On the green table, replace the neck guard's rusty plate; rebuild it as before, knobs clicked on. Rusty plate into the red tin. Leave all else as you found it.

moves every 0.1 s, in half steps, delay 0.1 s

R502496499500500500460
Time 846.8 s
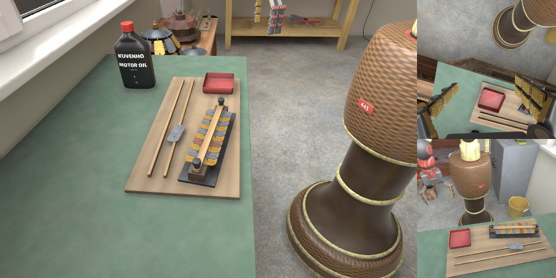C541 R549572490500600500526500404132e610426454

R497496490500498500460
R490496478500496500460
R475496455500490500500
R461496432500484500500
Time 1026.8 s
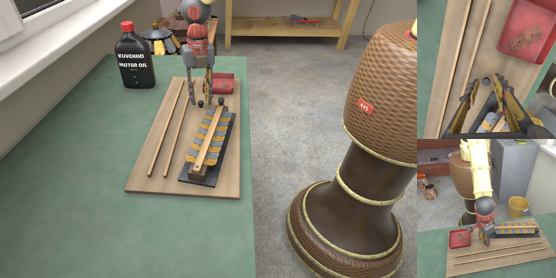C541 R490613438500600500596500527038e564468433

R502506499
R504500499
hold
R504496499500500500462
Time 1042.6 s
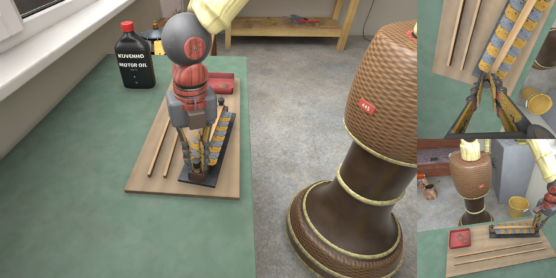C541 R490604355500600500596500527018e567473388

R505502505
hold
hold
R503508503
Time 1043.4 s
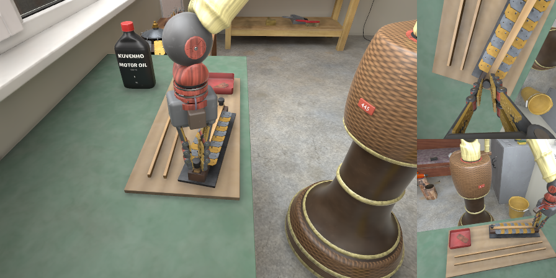C541 R490605355499600500596501527018e567472388

R505544505
hold
R505542505
hold
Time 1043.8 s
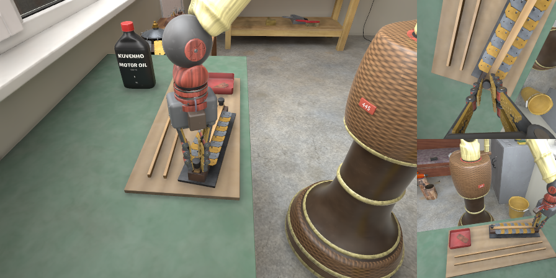C541 R490605355500600500596500527018e567474387

hold
R505532505
R505524505
R505512505
R505500505
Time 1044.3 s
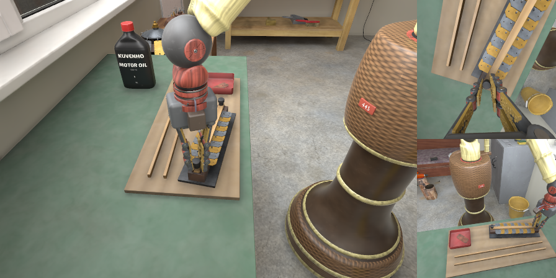C541 R490605355500600500596500527018e567474387

R505494505
R505492505
R504490505
hold
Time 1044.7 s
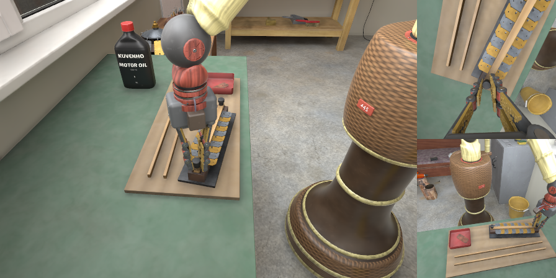C541 R490605355500600500596500527018e568472388

hold
hold
R503496503
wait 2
R503492503
R503488503
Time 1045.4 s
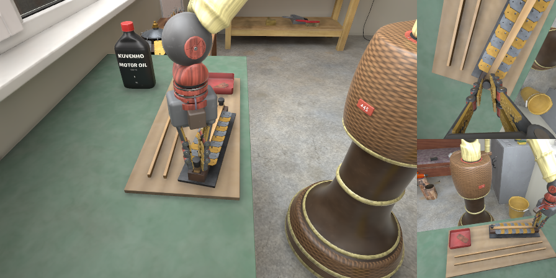C541 R490604355500600500596500527018e568471388

R503486503
R503486503
hold
hold
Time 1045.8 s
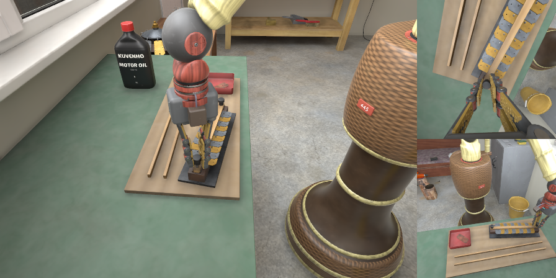C541 R490603356500600500596500527018e569470388

R500498500
hold
hold
hold
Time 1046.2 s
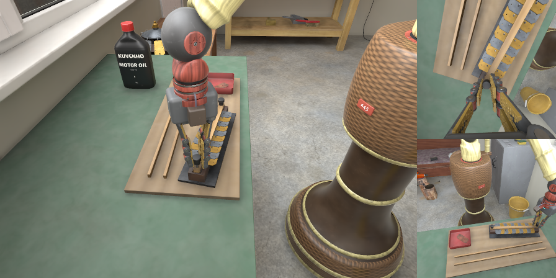C541 R490603356500600500596500527018e568470388

R502498501
R502500501
R502504501
R502506501
R502506501
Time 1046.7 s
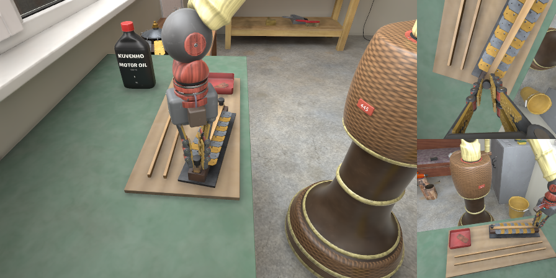C541 R490603355500600500596500527018e568470388

R502506501
R503504503
hold
hold
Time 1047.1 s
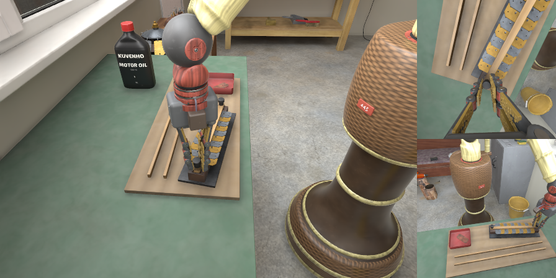C541 R490605355500600500596500527018e568471388

hold
hold
R503496503500500500515
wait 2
R502496501
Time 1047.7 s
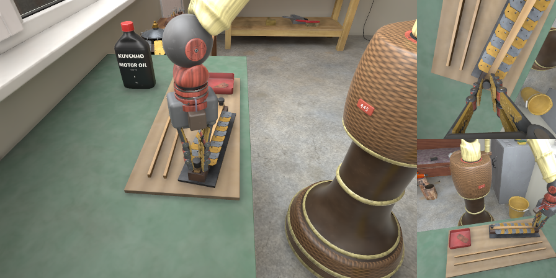C541 R490605355500600500596500527019e568471388

hold
hold
hold
R503490503
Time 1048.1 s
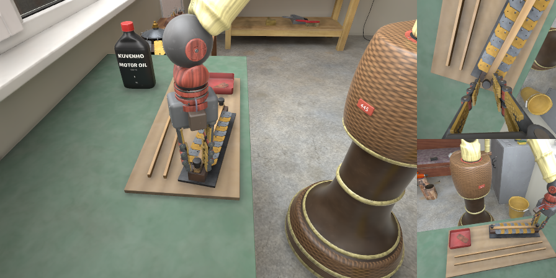C541 R490605355500600500596500527033e568471388

R503484503
R501474502
R501468502
R501470502
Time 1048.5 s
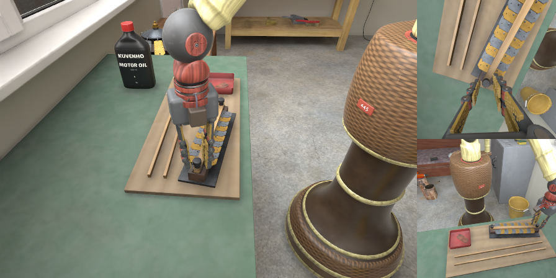C541 R490602355500600500596500527033e569470388

R502478501
hold
hold
hold
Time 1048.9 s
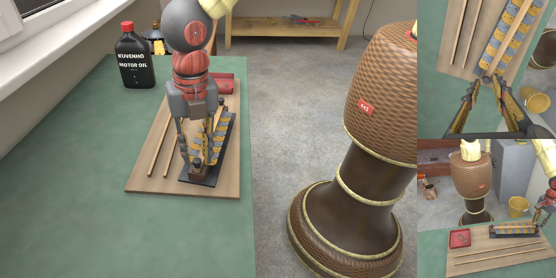C541 R490599355500600500596500527033e570467388

R501496502500500500475
hold
R503496503
hold
hold
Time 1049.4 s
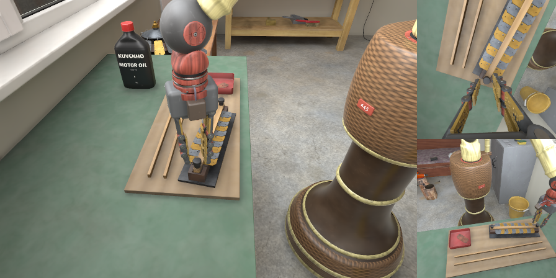C541 R490599355500600500596500527030e569467388

hold
hold
hold
hold
